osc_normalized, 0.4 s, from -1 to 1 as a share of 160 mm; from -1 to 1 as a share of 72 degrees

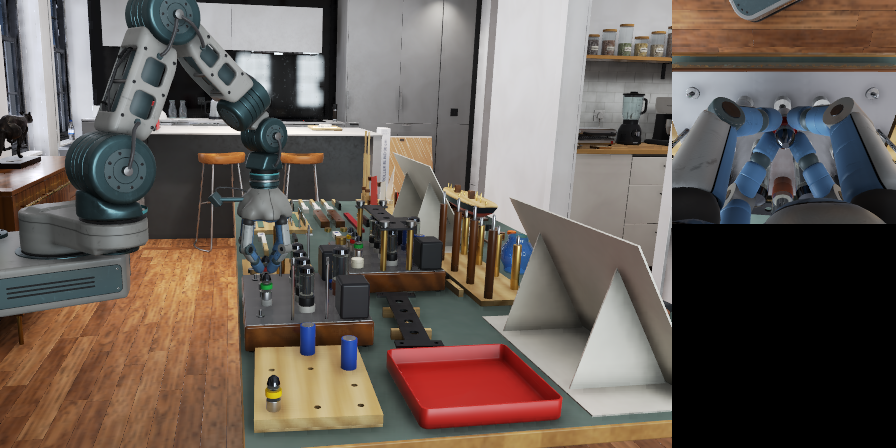R 424 -100 125, 0 0 -100, 93 38 0, 16, tips 0 -16 156, 17 0 157, 0 19 157, -17 0 157. Base. Camera -113 -1197 470, 53 82 -21, 84 -54 2

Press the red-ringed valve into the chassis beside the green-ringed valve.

[-0.004, -0.013, -0.058, 0.000, 0.000, 0.000, 0.98, 0.000, 0.000, 0.000, 0.000, 0.000, 0.000, 0.000, 0.000, 0.000, 0.000, 0.000, 0.000, 0.000, 0.000, 0.000]
